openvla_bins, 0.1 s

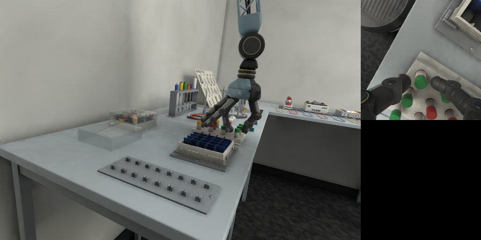R 211 27 729, -9 97 24, -99 -7 -8, 29, tips 0 -27 176, 30 123 158, 0 25 178, -30 125 157. Camera 235, 9 -97 -23

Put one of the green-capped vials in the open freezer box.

128 128 128 128 128 128 41 128 131 128 128 128 128 128 124 127 128 129 126
